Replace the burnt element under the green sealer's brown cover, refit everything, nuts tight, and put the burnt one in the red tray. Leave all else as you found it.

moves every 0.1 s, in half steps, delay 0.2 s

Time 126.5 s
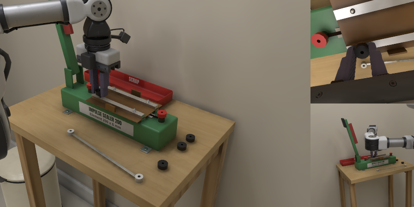C529 R469597434501600501584500446023e389546391

R501496502
R501490502502502499500
R501486502502510499500
R499484498500518500500
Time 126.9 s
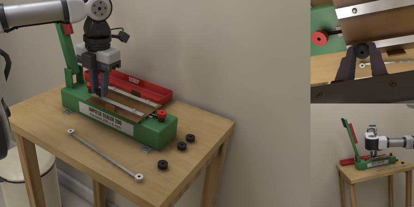C529 R469596434501600501585500447023e389546391

R494480492498526501500
R491478484498532501500
R485482474500536500500
R479490463500536500500
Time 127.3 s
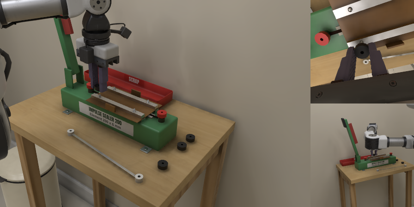C529 R468592433501600500576500435023e388544391

R473496458500536500500
R467498457500536500500
R459498463500536500500
R454500472497536500500
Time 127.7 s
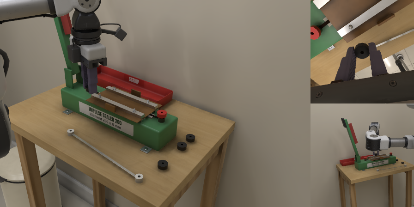C529 R463590425501600501555500417023e383544386

R449500486497536500500
R446502496500536500500e467496457
R447508503500536500500e470484457
R449516506500536500500e474496462
